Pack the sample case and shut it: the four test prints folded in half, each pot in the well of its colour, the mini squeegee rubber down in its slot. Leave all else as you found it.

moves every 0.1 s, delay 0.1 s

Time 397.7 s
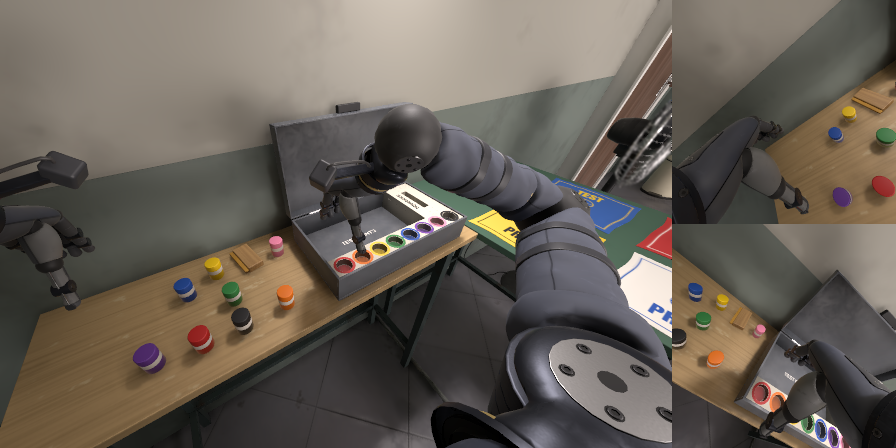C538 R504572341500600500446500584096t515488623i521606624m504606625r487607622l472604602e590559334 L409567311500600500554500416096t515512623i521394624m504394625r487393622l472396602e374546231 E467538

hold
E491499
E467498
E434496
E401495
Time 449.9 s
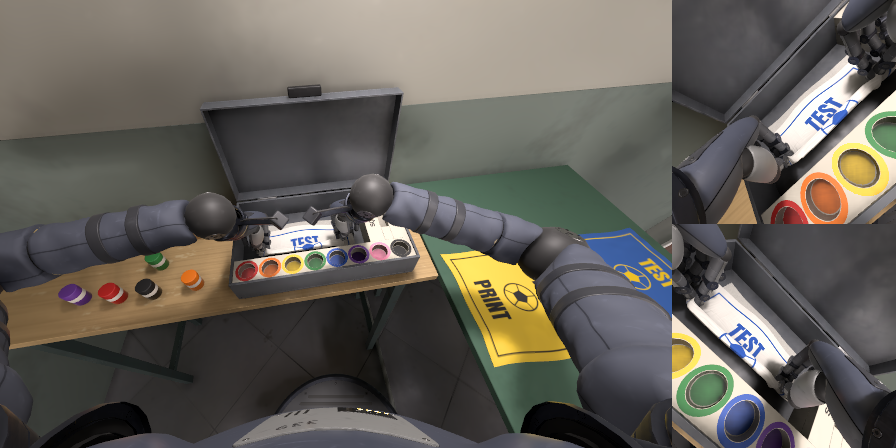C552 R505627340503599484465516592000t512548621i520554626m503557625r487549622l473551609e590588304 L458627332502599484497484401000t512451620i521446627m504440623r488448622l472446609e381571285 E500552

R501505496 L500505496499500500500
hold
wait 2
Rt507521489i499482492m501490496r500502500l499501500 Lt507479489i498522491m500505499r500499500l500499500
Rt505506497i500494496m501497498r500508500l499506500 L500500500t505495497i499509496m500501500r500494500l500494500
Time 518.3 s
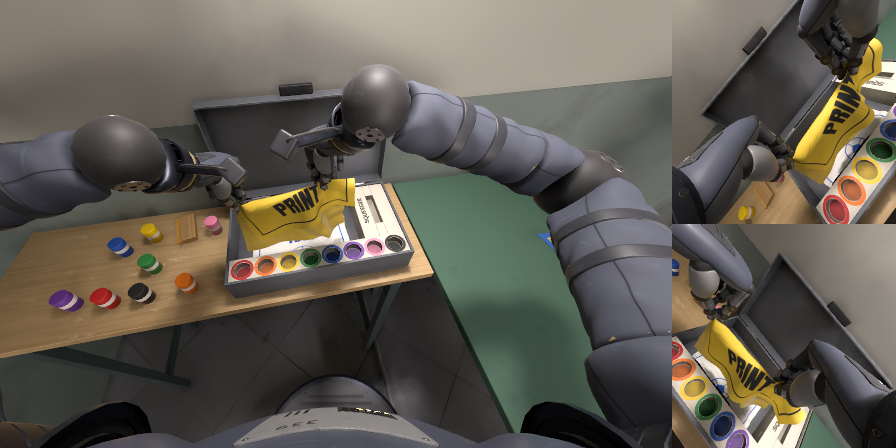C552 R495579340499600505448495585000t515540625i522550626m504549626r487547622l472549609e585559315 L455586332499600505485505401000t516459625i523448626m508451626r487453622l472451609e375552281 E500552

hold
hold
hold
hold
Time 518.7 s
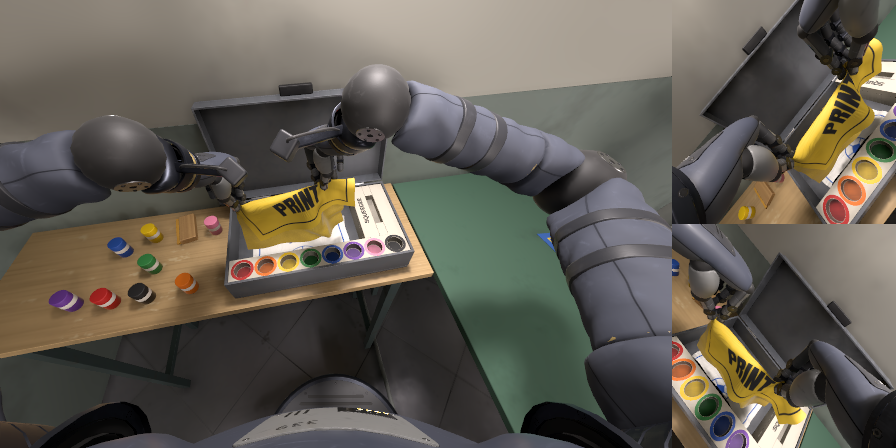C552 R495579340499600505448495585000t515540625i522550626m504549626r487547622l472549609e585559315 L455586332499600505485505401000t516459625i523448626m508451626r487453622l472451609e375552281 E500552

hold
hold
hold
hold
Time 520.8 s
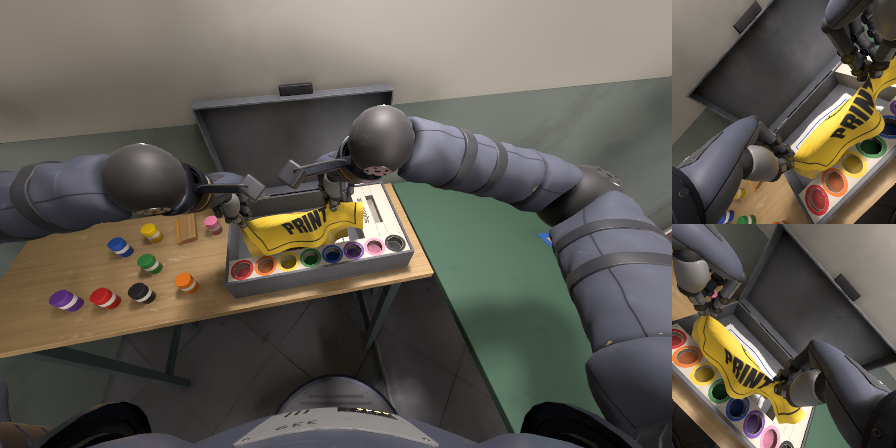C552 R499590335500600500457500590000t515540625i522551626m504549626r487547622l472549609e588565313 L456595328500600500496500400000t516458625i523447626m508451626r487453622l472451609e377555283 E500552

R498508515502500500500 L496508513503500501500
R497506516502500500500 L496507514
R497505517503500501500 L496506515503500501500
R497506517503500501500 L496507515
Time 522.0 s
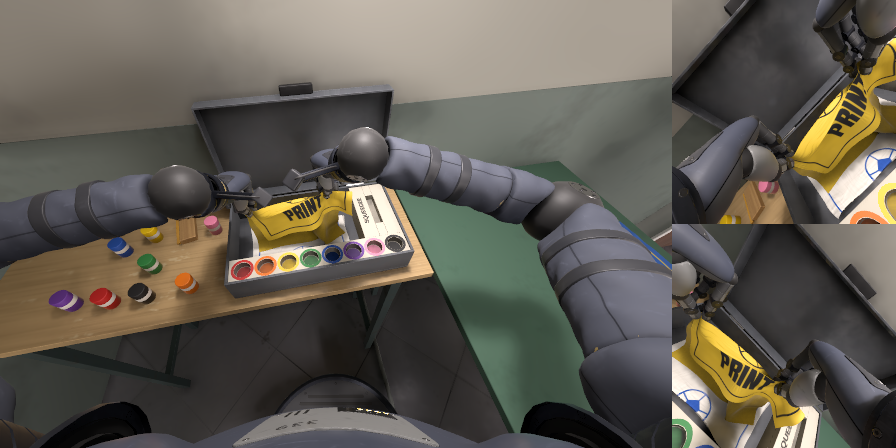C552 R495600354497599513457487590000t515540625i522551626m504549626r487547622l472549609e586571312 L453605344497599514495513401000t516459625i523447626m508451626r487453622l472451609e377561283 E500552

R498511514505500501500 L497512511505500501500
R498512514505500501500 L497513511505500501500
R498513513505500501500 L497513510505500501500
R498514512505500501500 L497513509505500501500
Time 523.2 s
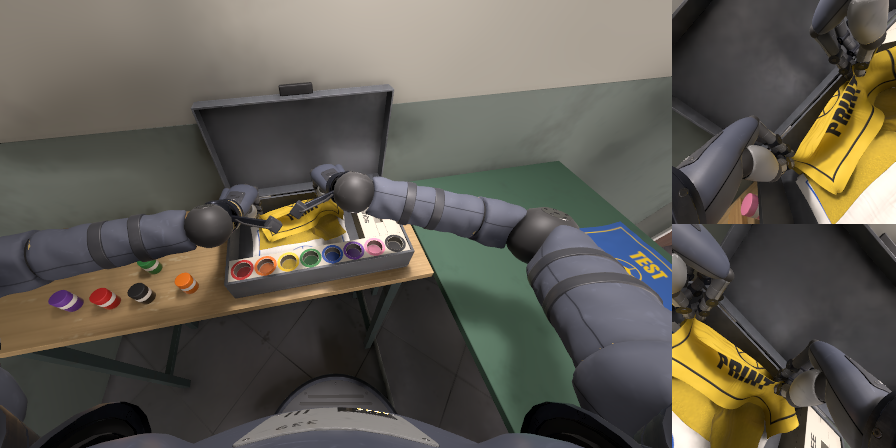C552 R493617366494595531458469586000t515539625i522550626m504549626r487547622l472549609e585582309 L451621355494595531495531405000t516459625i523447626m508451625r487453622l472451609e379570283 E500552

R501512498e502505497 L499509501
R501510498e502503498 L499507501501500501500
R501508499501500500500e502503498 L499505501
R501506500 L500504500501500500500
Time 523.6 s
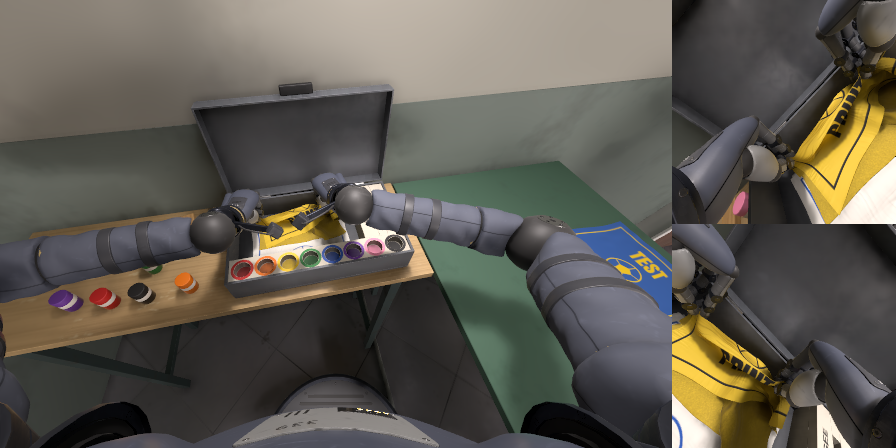C552 R493622365494594533458468585000t515539625i522550626m504549626r487547622l472549609e585585308 L450625356493594533495532406000t516459625i523447626m508451625r487453622l472451609e380572283 E500552

L500502500
hold
hold
hold
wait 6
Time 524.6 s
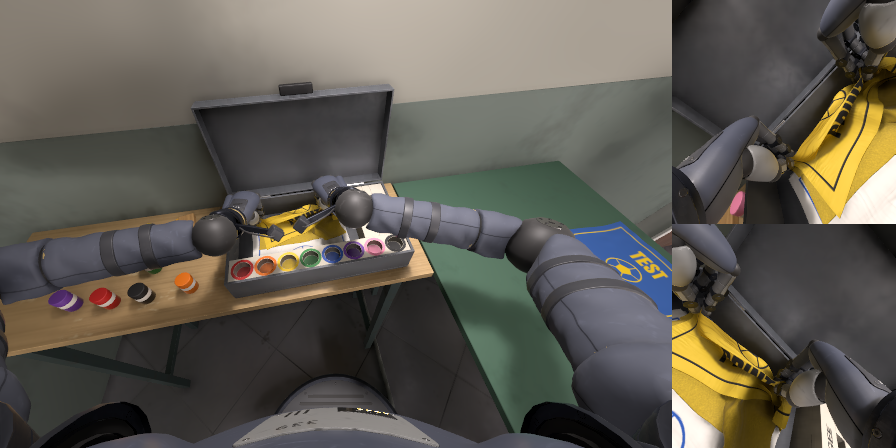C552 R493624365494594533458467585000t515539625i522550626m504548626r487547622l472549609e585586307 L450626356493594534495533406000t516458625i523447626m508451625r487453622l472451609e380573282 E500552

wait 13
R500498499499500500500
R500496498498500500500
R500493497497500500500 L500499499
R500491496495500499500
R500488495494500499500 L500498499
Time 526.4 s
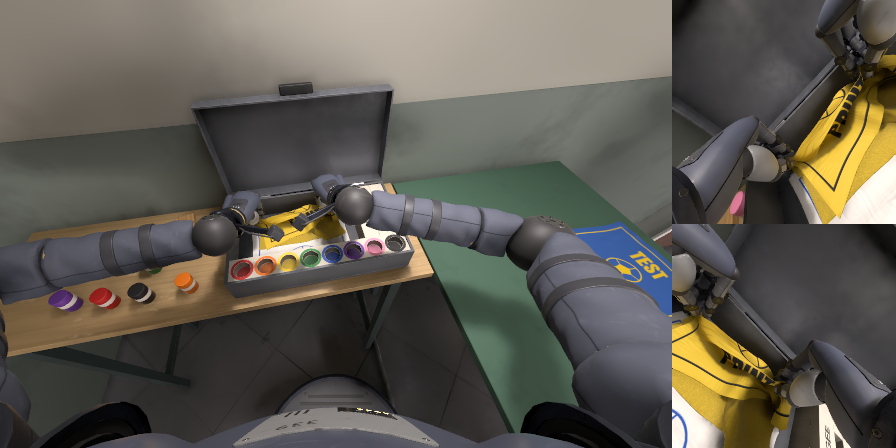C552 R493622364494595530459470586000t515539625i522550626m504548626r487547622l472549609e585584308 L450626356493594534495533406000t516458625i523447626m508451625r487453622l472451609e380573282 E500552

R499485494493499499500 L500498499
R500485493492499498500 L500498499
R500487492492500498500 L500498499
R500489490492500498500 L500498499
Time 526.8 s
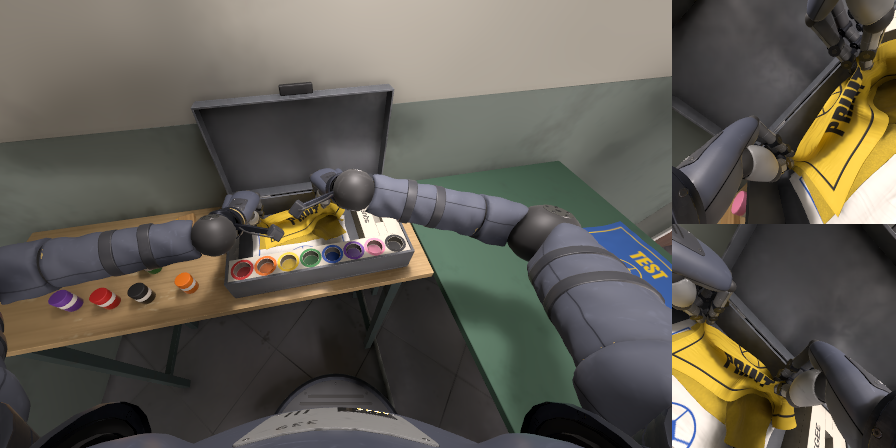C552 R493617362496598521457479588000t515540625i522550626m504549626r487547622l472549609e584580310 L451625355493594534495533406000t516458625i523447626m508451625r487453622l472451609e380573282 E500552

R500491488491500498500 L500498499499500500500
R500493487490500498500 L500498498
R500494486491500498500 L500499498499500500500
R501495486491500498500 L500499498498501500500
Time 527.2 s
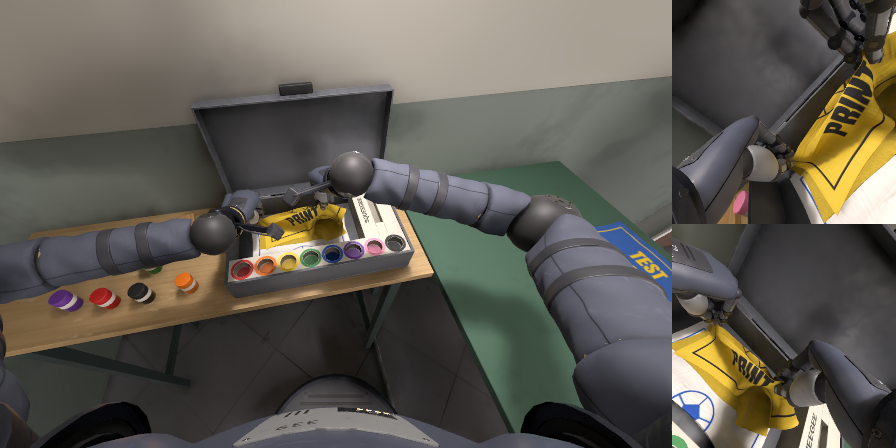C552 R493613355499600506457494590000t515540625i522551626m504549626r487547622l472549609e582576312 L451624355494594533495532406000t516458625i523447626m508451625r487453622l472451609e379572282 E500552

R501496487490500498500e498492503 L500499498
R501499489490500499500 L500499498499500500500
R502503491492500499500 L499500499498499500500
R503509495494500499500 L499501499498500500500
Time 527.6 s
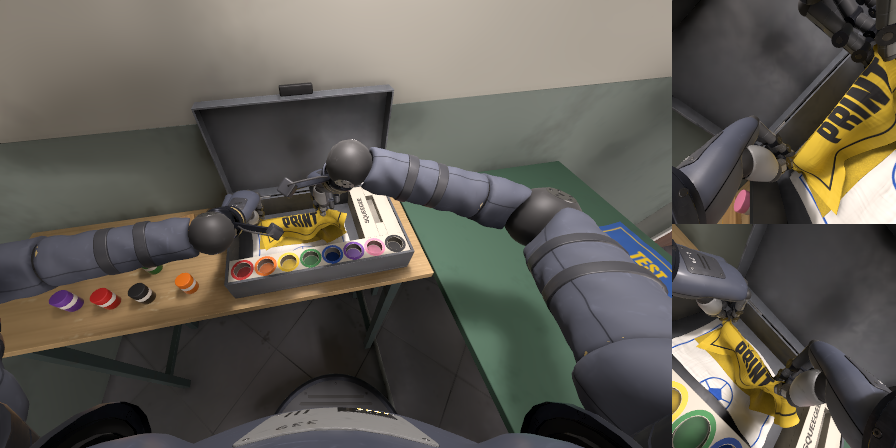C552 R493612350501600493457507590000t515540625i522551626m504549626r487547622l472549609e581575313 L451624354494595530494530405000t516458624i523447627m508451626r487453622l472451609e379572282 E500552

R503513500495500499500 L499502500498500500500
R503515504 L499503500498500500500
R502515507 L499502500498500500500
R501515508 L499502499
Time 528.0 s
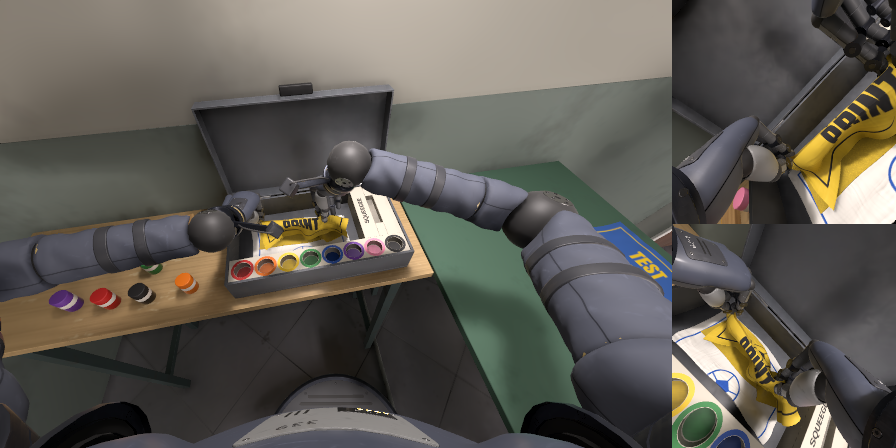C552 R494617349502599487457513590000t515540625i522551626m504549626r487547622l472549609e581576313 L451625353495596528495527404000t516458624i523447627m508451626r487453622l472451609e379571283 E500552

R501513510502500500500 L499502500
R501513510 L499503500
R501513510502500500500 L499503499499500500500
R500511509 L499502499
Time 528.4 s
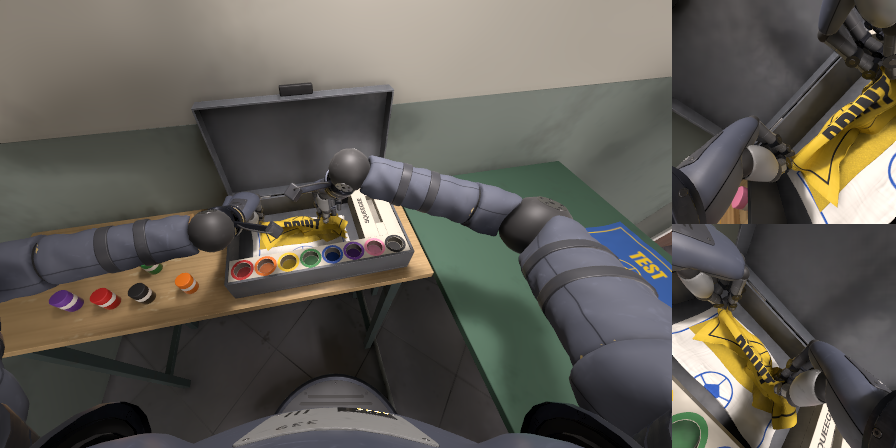C552 R494622353502599489457511590000t515540625i522551626m504549626r487547622l472549609e581579312 L451626353495596527495526404000t516458624i523447627m508451626r487453622l472451609e379572282 E500552

R500508507502500501500 L499501500
R500506505 L499501500
R501504504
R501502502
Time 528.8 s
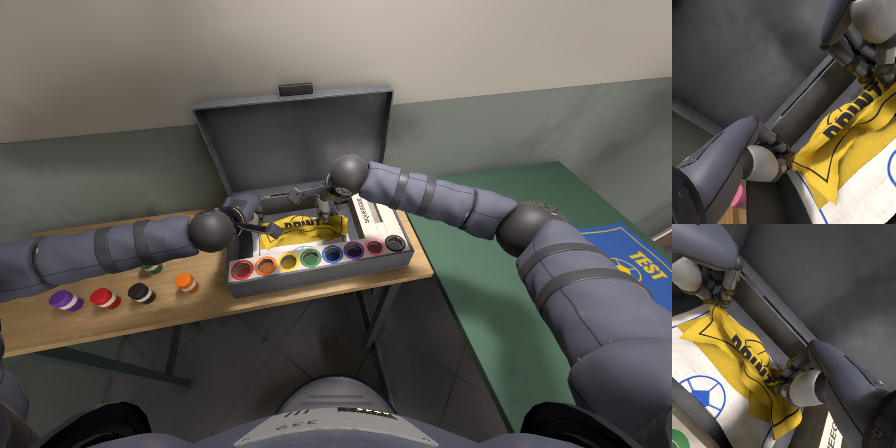C552 R494626357502600491457509590000t515540625i522551626m504549626r487547622l472549609e580581311 L451627353495596526495525403000t516458624i523447627m508451626r487453622l472451609e379572282 E500552

L500500500
hold
hold
R500498500501500500500 L500498499499500500500
R500495500 L500496499
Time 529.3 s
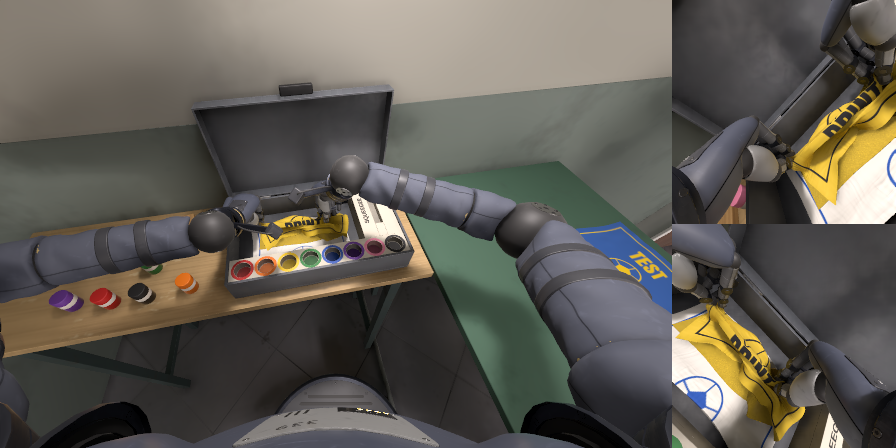C552 R494627357502600491457509590000t515540625i522551626m504549626r487547622l472549609e580581311 L451627353495597526495525403000t516458624i523447627m508451626r487453622l472451609e379572282 E500552

R501491500502500500500 L500493498499500499500
R501488500502500500500 L501491498498500499500
R501486499502500500500 L501488497497500500500e498491502
R501484499503500501500e504491502 L501486497497500500500e498489503
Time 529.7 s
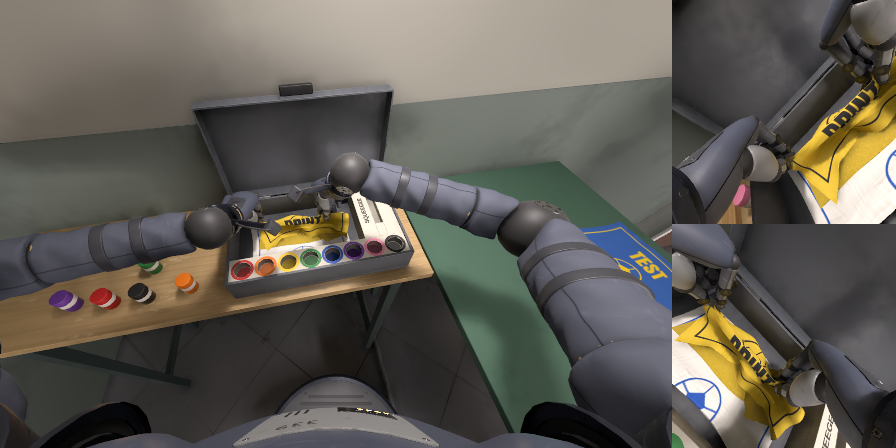C552 R494623357501600494457506590000t515540625i522551626m504549626r487547622l472549609e581579312 L451624352495597523495523403000t516458624i523447627m508451626r487453622l472451609e379569283 E500552

R501483499503500501500 L501485497497500499500
R500482499503500501500 L501485496497500499500
R500482498503500500500 L501485495497500500500
R501483497502500500500 L501485495497500500500
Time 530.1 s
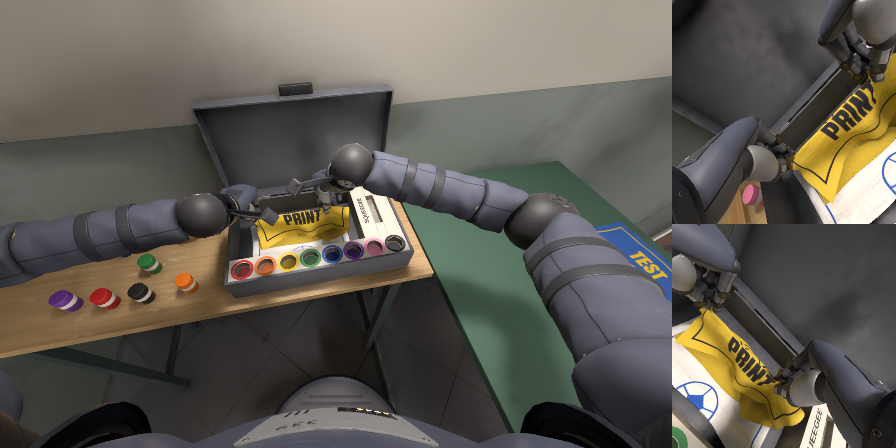C552 R494615357500600499458501591000t515540625i522551626m504549626r487547622l472549609e582575312 L451617350496598519495519402000t516458624i523447627m508450626r487453622l472451609e378565283 E500552

R502483497 L501485495498500499500
R502482497501500500500 L501484495498500499500
R501480496 L501483494498500500500
R501480495501500500500 L501482494498500500500
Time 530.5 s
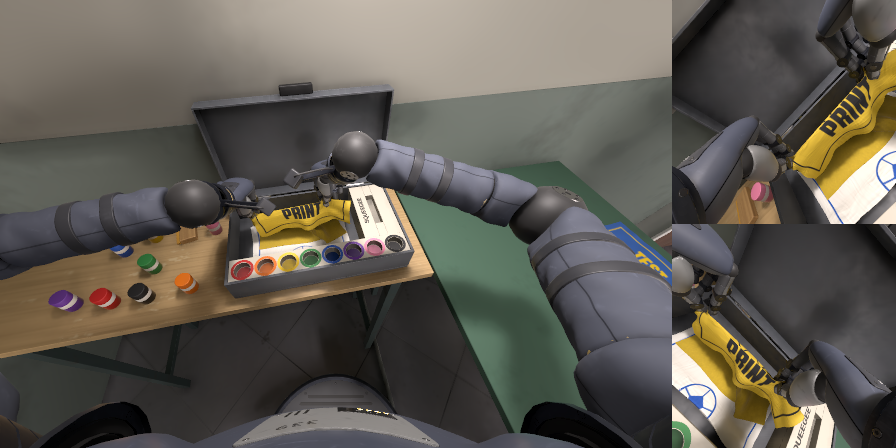C552 R495609356500600500458500591000t515540625i522551626m504549626r487547622l472549609e583573313 L452612348497599516495516401000t516458624i523447627m508450626r487453622l472451609e377563283 E500552

R502479494 L501482493497500499500
R502478494501500501500 L502480493
R502477494e504487502 L502479492498500500500
R502476494501500500500 L502478492497500500500
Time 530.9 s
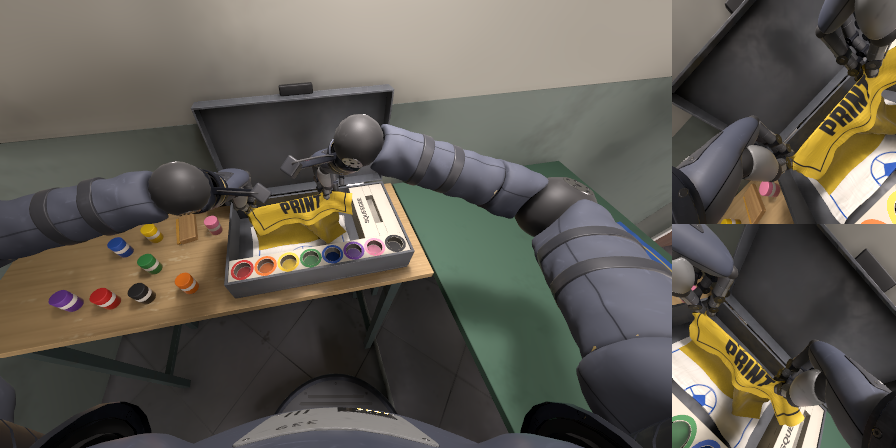C552 R495598353499600502458498591000t515540625i522551626m504549626r487547622l472549609e584568314 L453602345498599513495512401000t516458624i523447627m508450626r487453622l472451609e377559283 E500552

R503475493 L502477492497500500500e501486503
R503474492501500500500 L503476492497501499500
R505473492 L505475493
R507473491501501500500 L506475494498502500500
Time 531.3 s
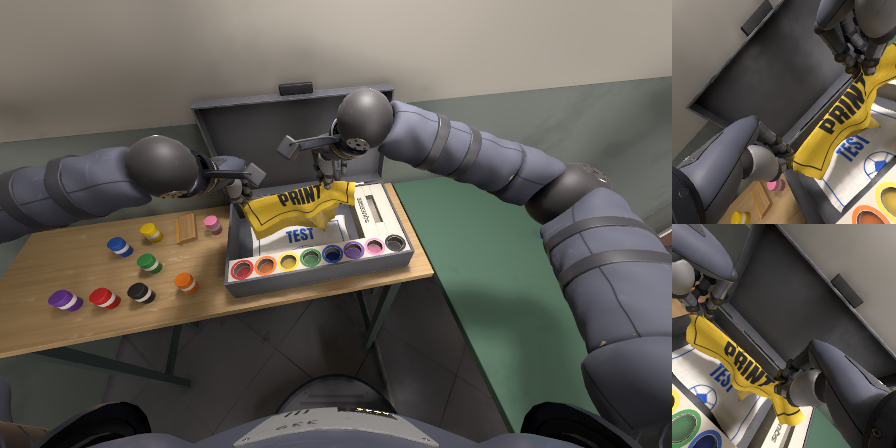C552 R496589351499600503458497591000t515540625i522551626m504549626r487547622l472549609e585563315 L454593342498600509495509401000t516458624i523447627m508450626r487453622l472451609e377555284 E500552

R509474491501502500500 L508475494498502500500
R511475492501503500500 L510477496498502500500
R517480493500504500500 L515481498498504500500
R523486493499504500500 L521486501497505500500
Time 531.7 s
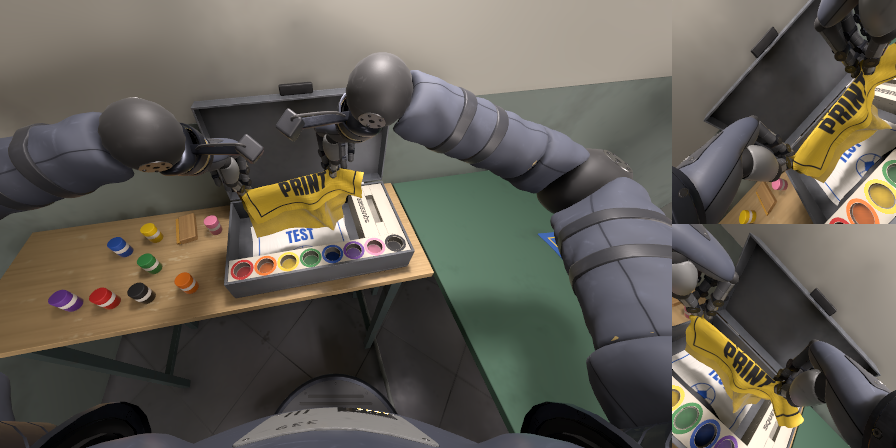C552 R501576347499600505461495592000t515540625i522551626m504549626r487547622l472549609e588557314 L458582339499600506492506401000t516458624i523447627m508450626r487453622l472451609e380550288 E500552

R527492495498505500500e520494492 L525492503497505500500
R528496496498506500500e520495491 L528496505498506500500
R529499496498506500500 L527499505498506500500
R528500496498505500500 L526499505499505499500
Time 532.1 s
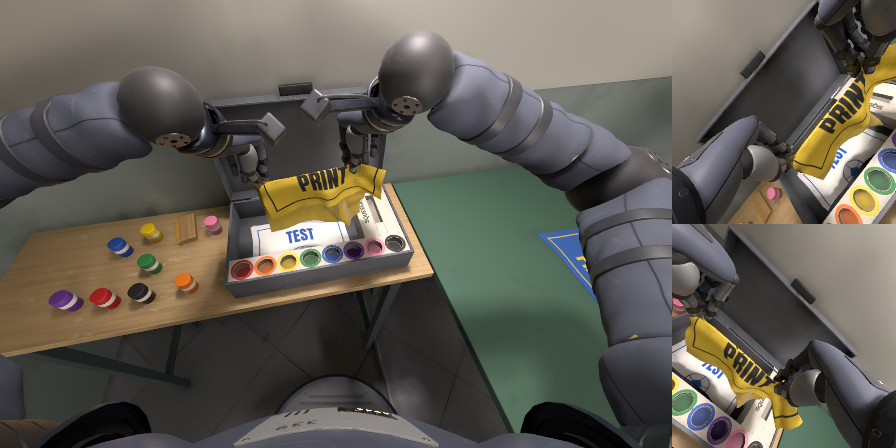C552 R510573345499600503468497595000t515540625i522551626m504549626r487547622l472549609e594556312 L467579340499600503485503401000t516458624i523447627m508450626r487453622l472451609e386548295 E500552

R524499497498504499500 L523499505499505499500e516497514
R520499497498504499500 L519499504499504500500e515496512
R515499498499503500500 L514499503499503500500e512497509
R511499498499502500500 L509500502
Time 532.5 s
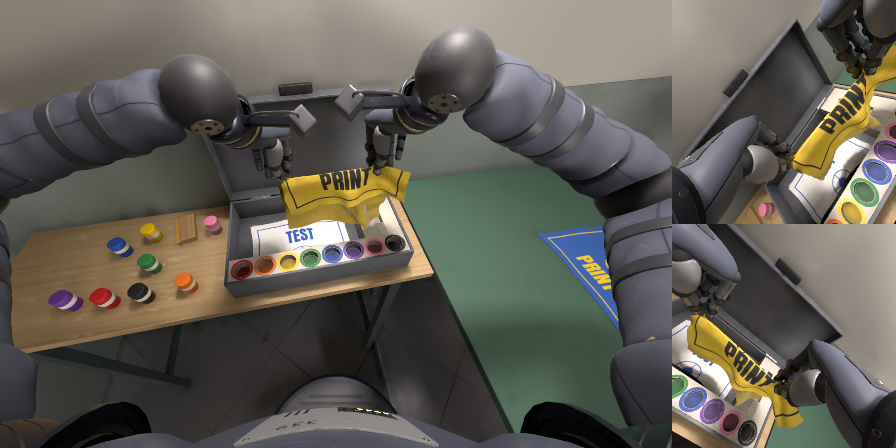C552 R522573343500600500475500597000t515540625i522551626m504549626r487547622l472549609e603556307 L478578342499600500477500403000t516458624i523447627m508450626r487453622l472451609e395547303 E500552

L505501501
hold
R500500500 L499501500500501500500
hold
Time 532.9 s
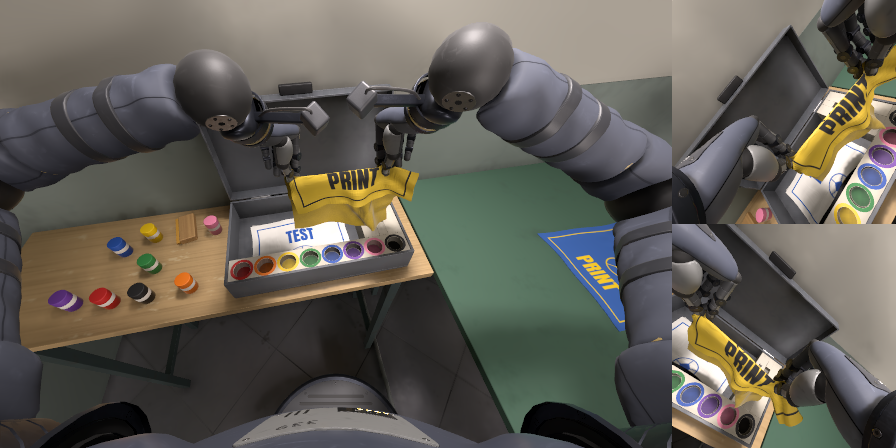C552 R524573342500600500476500597000t515540625i522551626m504549626r487547622l472549609e604556306 L480578342500600500476500403000t516458624i523447627m508450626r487453622l472451609e396546304 E500552

L499500500
hold
hold
hold
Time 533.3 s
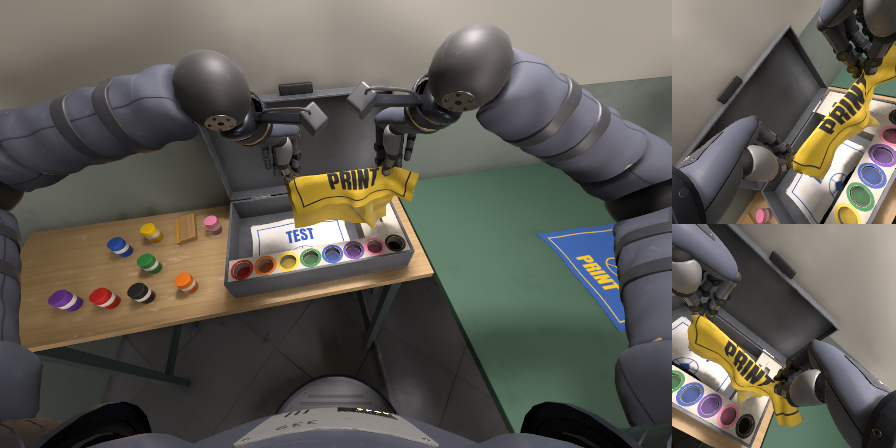C552 R524573343500600500476500597000t515540625i522551626m504549626r487547622l472549609e604556306 L480578342500600500475500403000t516458624i523447627m508450626r487453622l472451609e396547304 E500552

hold
hold
hold
B500500495
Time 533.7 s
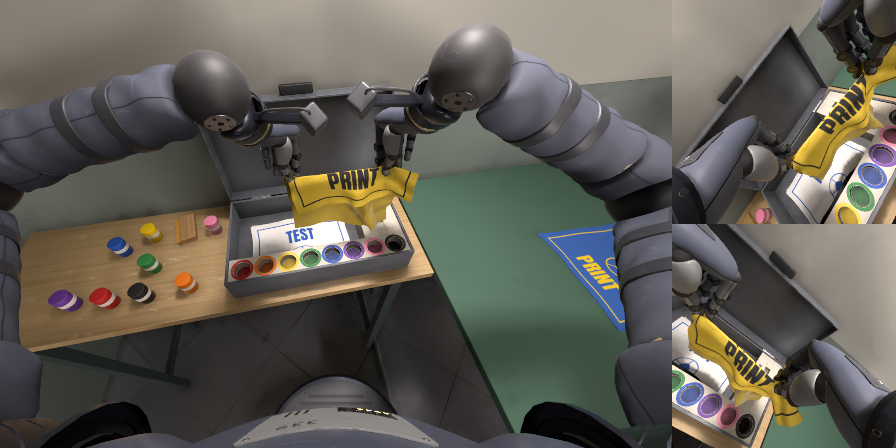C552 R524573343500600500476500597000t515540625i522551626m504549626r487547622l472549609e604556306 L480578343500600500475500403000t516458624i523447627m508450626r487453622l472451609e396547304 E500552

B500500487
B500500477
B500500469
L502500500 B500500462
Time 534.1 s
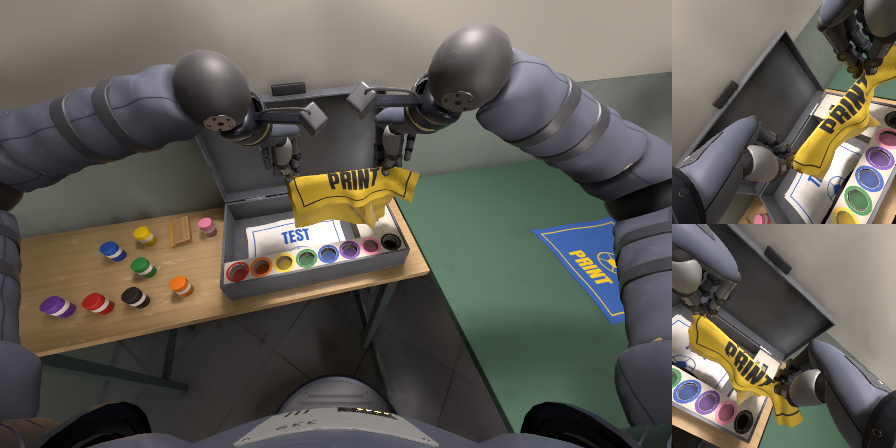C552 R524573343500600500476500597000t515540625i522551626m504549626r487547622l472549609e605556305 L480578343500600500475500403000t516458624i523447627m508450626r487453622l472451609e397547305 E500552

R502500500 B500500455
B500500448
B500500441
R502499499 B500500435
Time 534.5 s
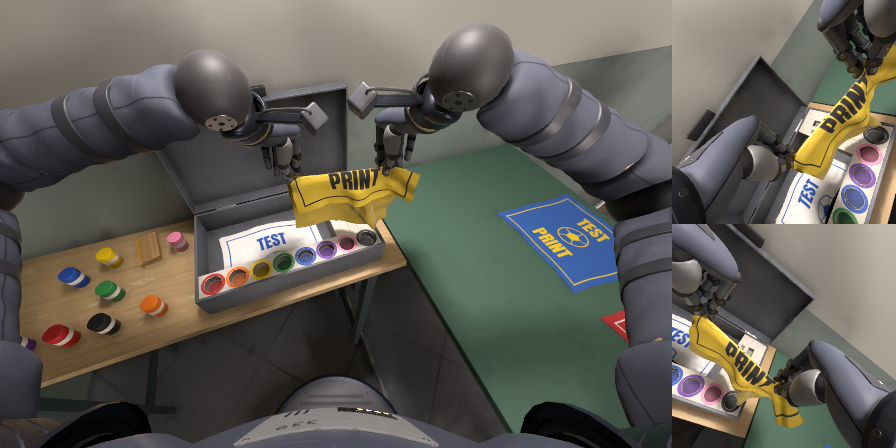C552 R524573343500600500476500597000t515540625i522551626m504549626r487547622l472549609e604556306 L480578343500600500475500403000t515458624i523447627m508450626r487453622l472451609e396547304 E500552

B500500431
B500500427
B500500423
L500500500 B500500420
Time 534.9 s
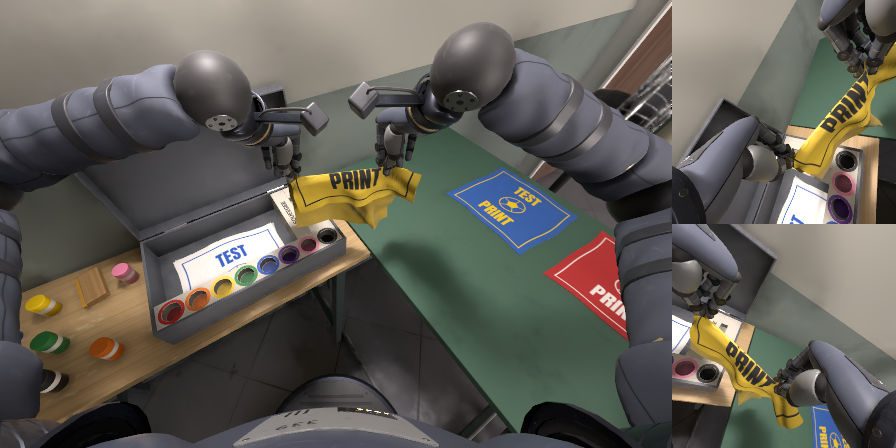C552 R524573342500600500476500597000t515540625i522551626m504549626r487547622l472549609e604556306 L480578343500600500475500403000t515458624i523447627m508449626r487453622l472451609e396547304 E500552

B500500418
B500500417
B500500416
L500499499 B500500417
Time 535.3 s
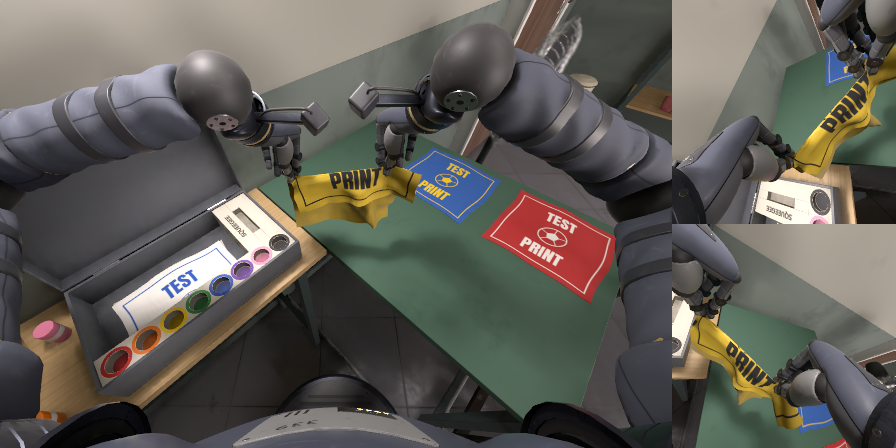C552 R524573342500600500476500597000t515540625i522551626m504549626r487547622l472549609e607556302 L480578343500600500475500403000t515458624i523447627m508449626r487453622l472451609e399547307 E500552

B500500418
B500500421
B500500424
L499500499 B500500429
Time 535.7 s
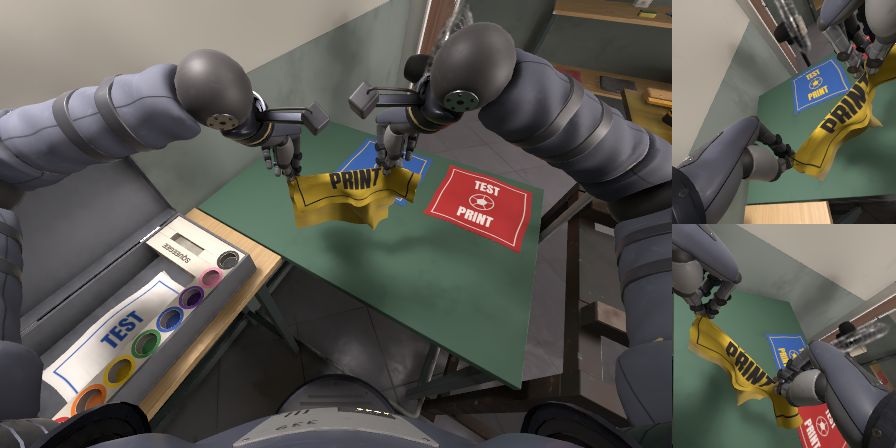C552 R524573342500600500476500597000t516540625i522551626m504548626r487547622l472549609e606556303 L481578343500600500475500403000t515457624i523447626m508449626r487453622l472451609e399546307 E500552

B500500433
B500500439
B500500445
R500500500 B500500451
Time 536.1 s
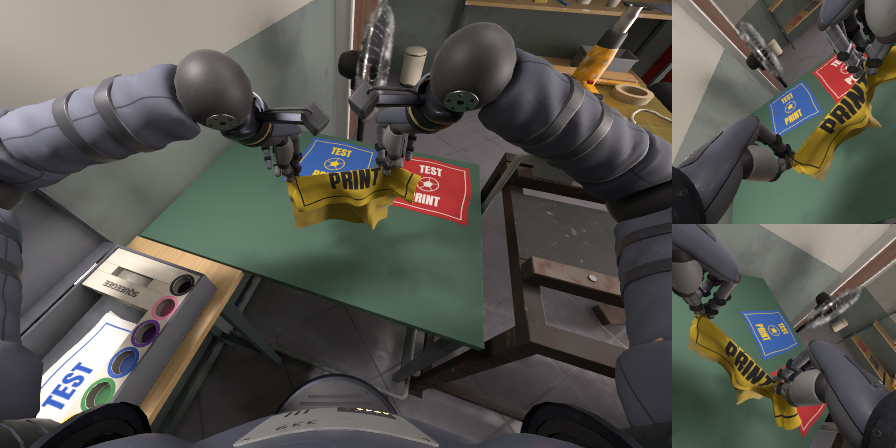C552 R524573342500600500476500597000t516540625i522551626m504548626r487547622l472549609e606556304 L480578343500600500475500403000t515457624i523447626m508449626r487453622l472451609e398546306 E500552

B500500458
R499500500 B500500466
L498500500 B500500474
B500500482
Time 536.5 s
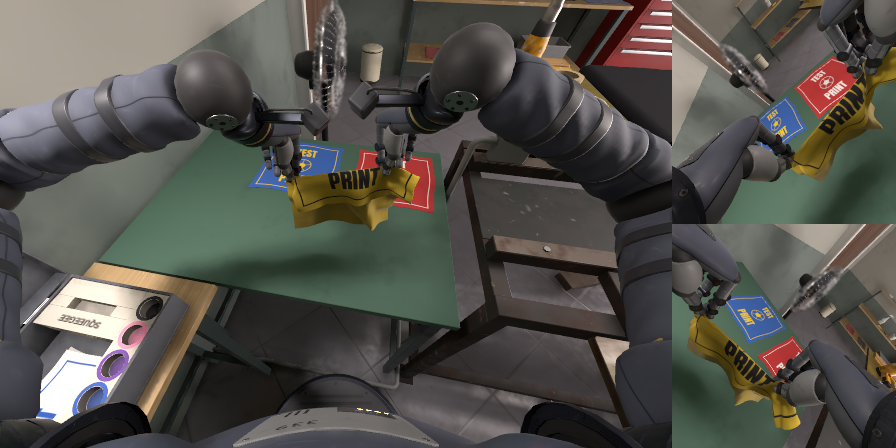C552 R524573343500600500476500597000t516540625i522551626m504548626r487547622l472549609e604556306 L480578343500600500475500403000t515457624i523447626m508449626r487453622l472451609e396546304 E500552

R499499500 L498500499 B500500491
L498500499
hold
hold
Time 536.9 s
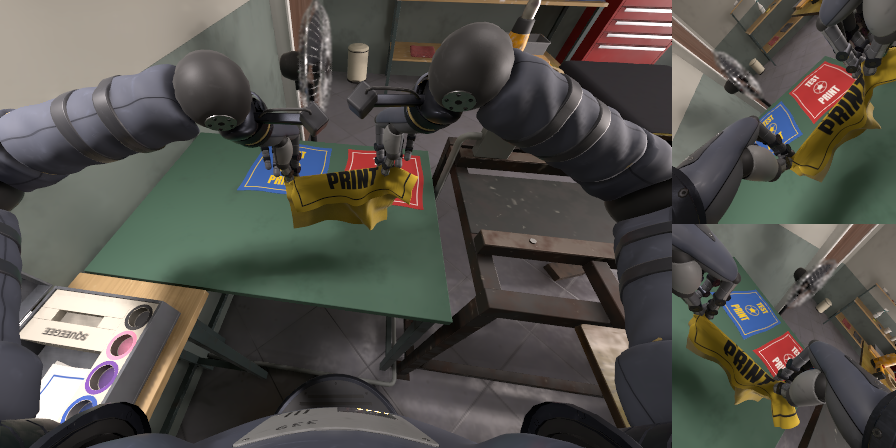C552 R524573343500600500476500597000t516540625i522551626m504548626r487547622l472549609e604556306 L480578342500600500475500403000t515457624i523447627m508449626r487453622l472451609e396547304 E500552

hold
R501500500
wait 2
L500500500
hold
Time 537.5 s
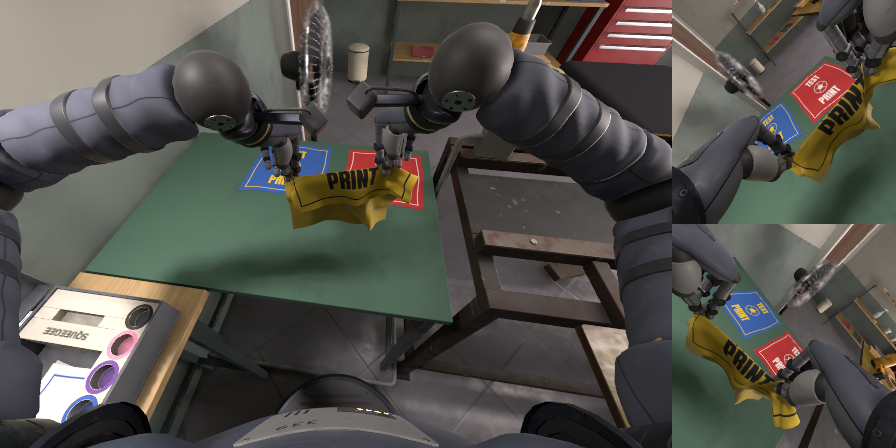C552 R524573343500600500476500597000t516540625i522551626m504548626r487547622l472549609e604556306 L480578342500600500475500403000t515457624i523447627m508449626r487453622l472451609e396547304 E500552

R500500501 L500500501
R500502505501500500500 L499502505501500500500
R500504511503500500500 L499504510502500500500
R500506516504500500500 L499507516504500500500
R500508521504500500500 L499509521505500500500
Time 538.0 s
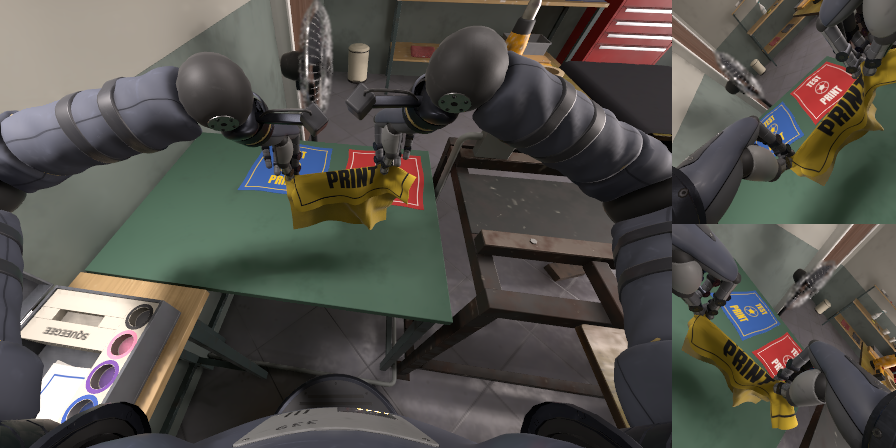C552 R524574346500600502476498597000t516540625i522551626m504548626r487547622l472549609e604557306 L480579346500600502476502403000t515457624i523447627m508449626r487453622l472451609e396548304 E500552

R500510526506500500500 L499510526506500500500
R500512529507500500500 L499513529506500500500
R500515528507500500500 L499516529506500499500
R500519525506500500500 L499520526506500499500
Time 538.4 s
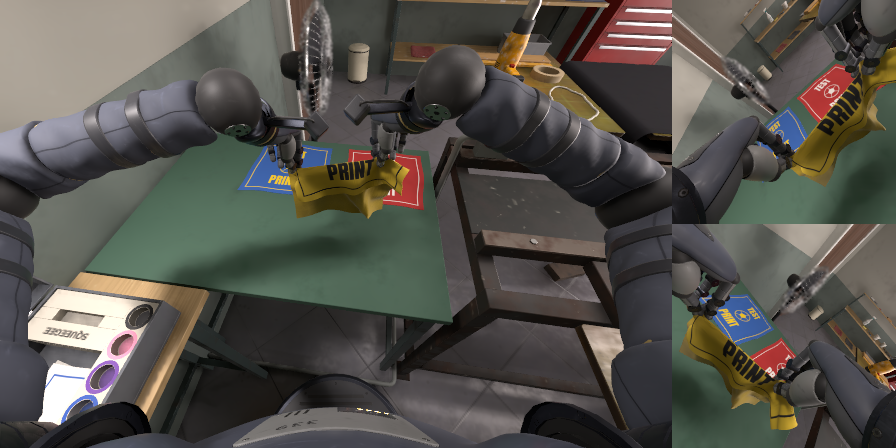C552 R524578356500600509476491597000t516540625i522551626m504548626r487547622l472549609e603560306 L480583355500600509476509403000t515457624i523447627m508449626r487453622l472451609e397551305 E500552

R500524519504500500500 L499525520505500500500
R500527514 L499528514e501511500
R501527511502500500500e502512496 L499528511502500500500
R501526509e502511496 L499526509502500500500
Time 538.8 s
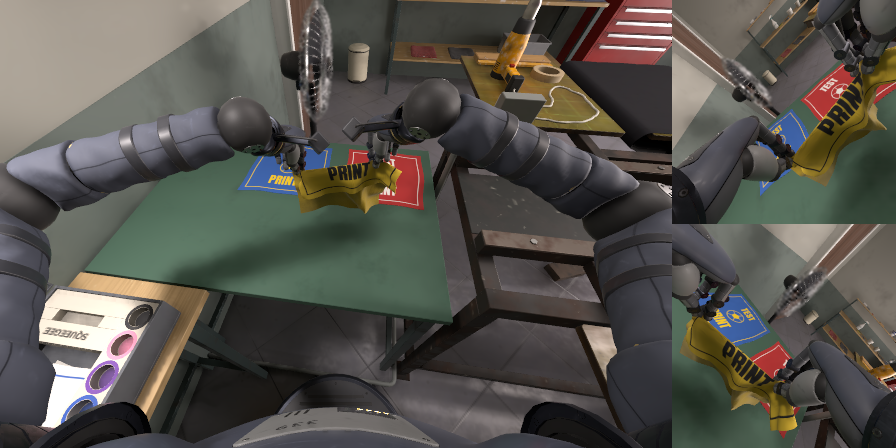C552 R523589365501599515476486596000t516540625i522551626m504548626r487547622l472549609e602566305 L480594365500599515476514404000t515457624i523447627m508449626r487453622l472451609e398557305 E500552

R501526505502500501500e502512495 L499525505
R500524498 L499523499501500500500
R500517488500500500500 L499516491
R501512480 L499510484500500500500
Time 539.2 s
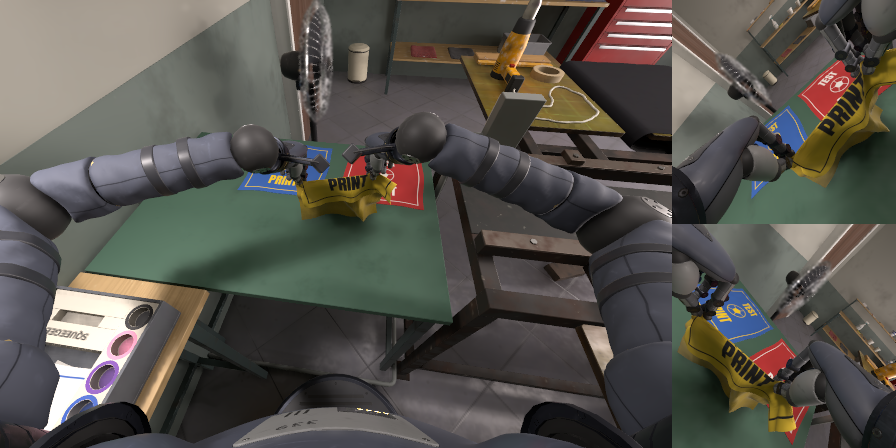C552 R523599367500599517476484596000t516540625i522551626m504548626r487547622l472549609e603570304 L480604367500599516476516404000t515457624i523447626m508449626r487453622l472451609e398561304 E500552

R501508478499500500500 L499506480499500500500
R501508477 L500505480
R501508478499500500500 L500505481499500500500
R501508478499500500500 L500505481
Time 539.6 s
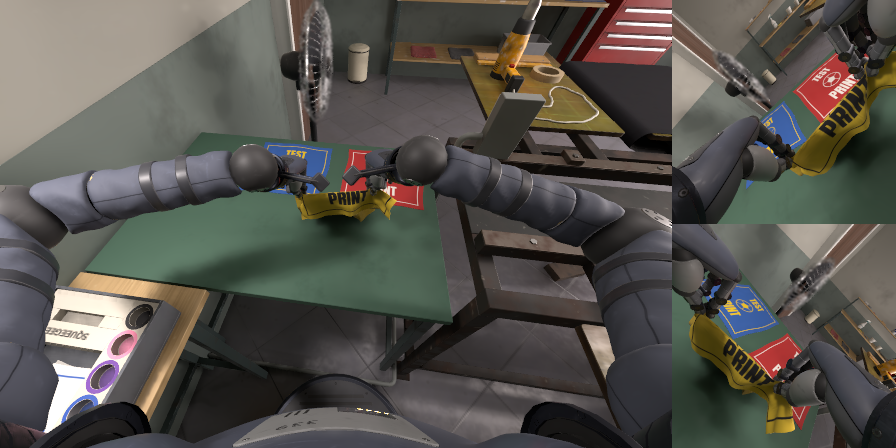C552 R524603357500599516476485596000t516540625i522551626m504548626r487547622l472549609e606574300 L480608358500599516476515404000t515457624i523447626m508449626r487453622l472451609e396564302 E500552

R500508478498500500500 L499506481498500500500
R500509479498500500500 L499507482
R500511480498500500500e504502496 L500508482498500500500
R500511481498500500500 L500509483498500500500
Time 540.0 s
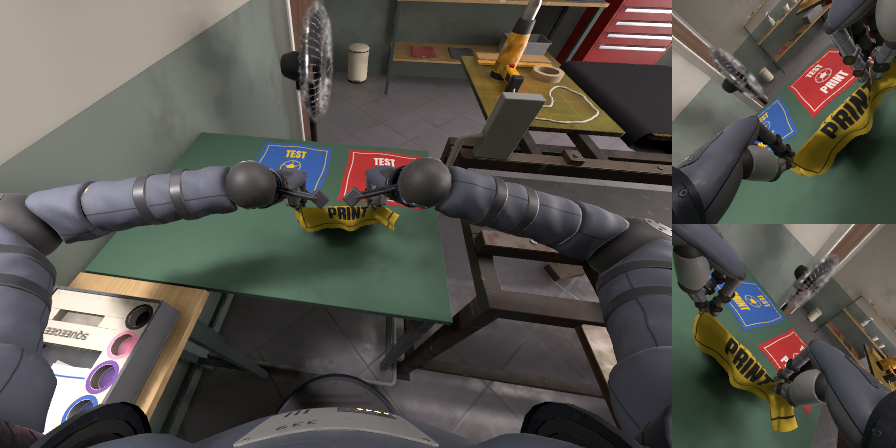C552 R524607348500599514476487596000t516540625i522551626m504548626r487547622l472549609e608576298 L480610351500599514476513404000t515457624i523447626m508449626r487453622l472451609e394566301 E500552

R501511481498500500500 L500509484498500500500
R500512481497500500500 L500509484498500500500
R500513481 L500510483498501500500e498502497
R500512481498500499500 L500511483497501500500
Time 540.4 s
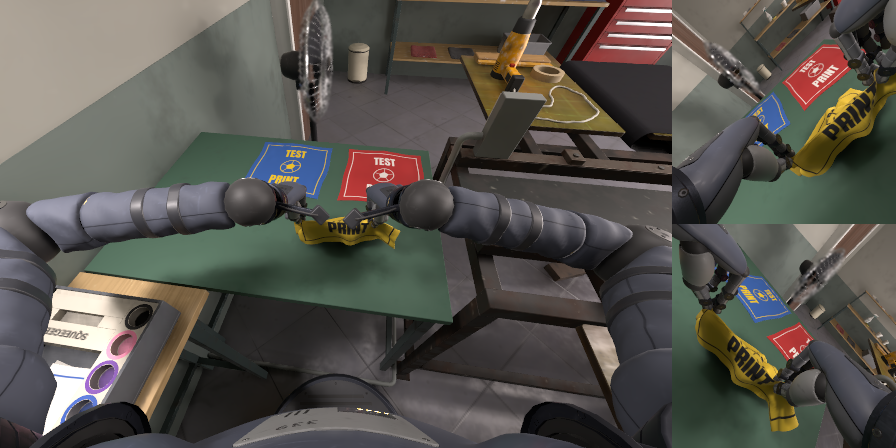C552 R523612339500599510476490597000t516540625i522551626m504548626r487547622l472549609e609578296 L480614343500599511476510403000t515457624i523447626m508449626r487453622l472451609e393568299 E500552

R500512481498500500500 L500510484
R501513482498500500500 L500511485498500500500
R501514483497500500500 L500512485497500500500
R500514484497500500500 L500513485497500500500
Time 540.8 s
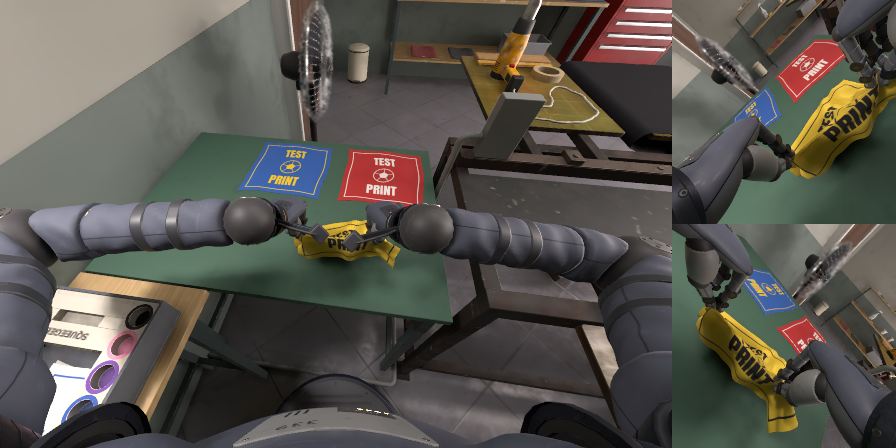C552 R524618331500600507476493597000t516540625i522551626m504548626r487547622l472549609e610582293 L480619336500600507476507403000t515457624i523447626m508449626r487453622l472451609e393571298 E500552

R500515485497500500500 L500513487498500500500
R500515486497500500500 L500513488498500500500
R501515486 L500513488497500500500
R501514487498500500500 L500512489497500500500
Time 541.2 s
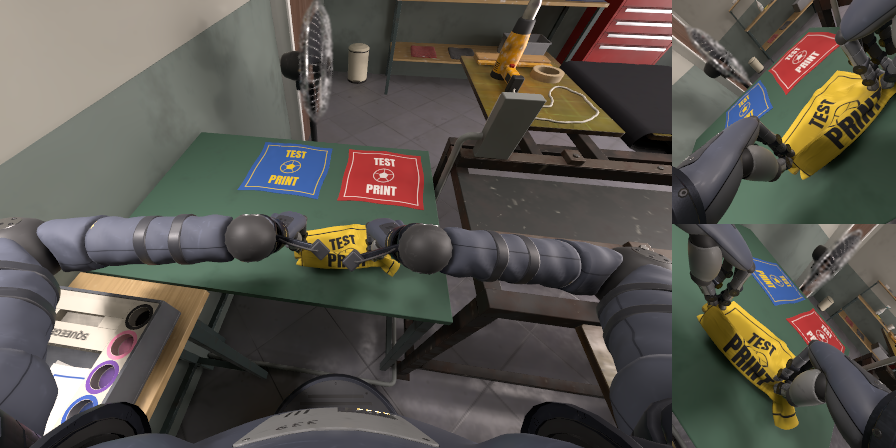C552 R524624324500600503476497597000t516540625i522551626m504548626r487547622l472549609e611585291 L480625330500600503476503403000t515457624i523447627m508449627r487453622l472451609e393574296 E500552

R500512489498500500500 L500510491498500500500
R500509492498499500500 L499508493
R500506494 L499506495499500500500e500499500
R500504496499500499500 L499503497e500497501
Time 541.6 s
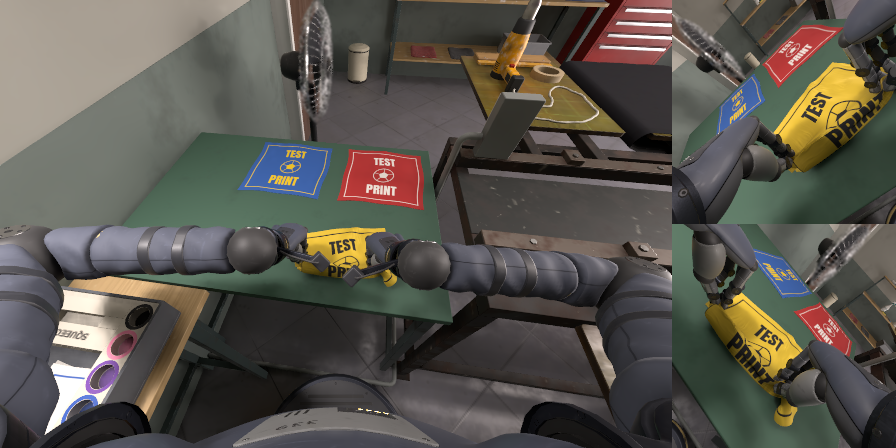C552 R524629320500600501476499597000t516540625i522552626m504548626r487547622l472549609e611587289 L480629326500600501476501403000t515457624i523447627m508449627r487453622l472451609e393576296 E500552

L500501499e500499500
hold
hold
hold
